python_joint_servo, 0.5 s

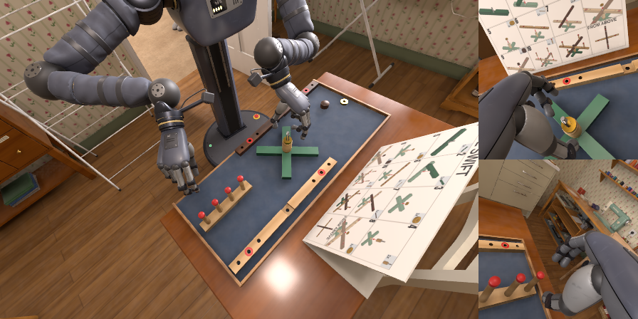R joints 43 77 -59 128 17 -74 90, 509 -378 185, 32 -11 -94, 83 -45 33, 46, tips 15 16 124, 24 78 125, 6 77 125, -10 40 66, -21 39 60. L joints 39 0 -55 102 -1 -105 84, 512 -65 137, 8 -26 -96, -91 -41 4, 56, tips 18 -5 123, 18 -95 124, 4 -58 111, -10 -40 66, -22 -39 59. Torso joints 678. Base. Camera 811 -358 659, -50 19 -85, 55 82 -14
right.servo_j([0.750, 1.352, -1.024, 2.241, 0.293, -1.291, 1.574])
right.gripper.move(0.046)
right.move_thumb(0.015, 0.016, 0.124)
right.move_index(0.024, 0.078, 0.125)
right.move_middle(0.006, 0.077, 0.125)
right.move_ring(-0.010, 0.040, 0.066)
right.move_little(-0.021, 0.039, 0.060)
left.servo_j([0.676, -0.005, -0.959, 1.777, -0.014, -1.825, 1.465])
left.gripper.move(0.056)
left.move_thumb(0.018, -0.005, 0.123)
left.move_index(0.018, -0.095, 0.124)
left.move_middle(0.004, -0.058, 0.111)
left.move_ring(-0.010, -0.040, 0.066)
left.move_little(-0.022, -0.039, 0.059)
torso.move(0.678)
base.move(0.000, 0.000, 0.000)

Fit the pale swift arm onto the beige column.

right.move_ring(-0.010, 0.040, 0.065)
left.gripper.move(0.096)
left.move_thumb(0.015, 0.013, 0.123)
left.move_index(0.024, -0.106, 0.124)
left.move_middle(0.007, -0.106, 0.125)
left.move_little(-0.021, -0.039, 0.059)
